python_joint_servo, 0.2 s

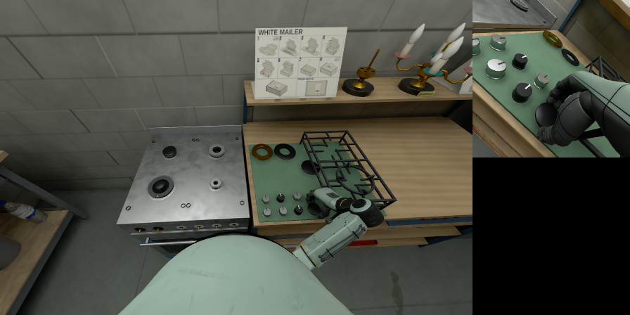R joints 61 17 99 36 -101 -61, 424 -375 887, 0 0 -100, 98 20 0, 52, tips 20 17 148, 31 89 149, 8 89 149, -13 49 77. Torso joints 665. Base. Head -1 50. Camera 106 -1 1641, 64 -1 -77, -2 -100 0
arm.servo_j([1.071, 0.293, 1.730, 0.627, -1.765, -1.070])
arm.gripper.move(0.052)
arm.move_thumb(0.020, 0.017, 0.148)
arm.move_index(0.031, 0.089, 0.149)
arm.move_middle(0.008, 0.089, 0.149)
arm.move_ring(-0.013, 0.049, 0.077)
torso.move(0.665)
base.move(0.000, 0.000, 0.000)
head.move(-0.019, 0.874)

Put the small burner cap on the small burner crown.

arm.servo_j([1.075, 0.303, 1.760, 0.642, -1.794, -1.048])
arm.gripper.move(0.037)
arm.move_thumb(0.022, 0.052, 0.140)
arm.move_index(0.029, 0.073, 0.146)
arm.move_middle(0.007, 0.074, 0.145)
arm.move_ring(-0.013, 0.049, 0.075)
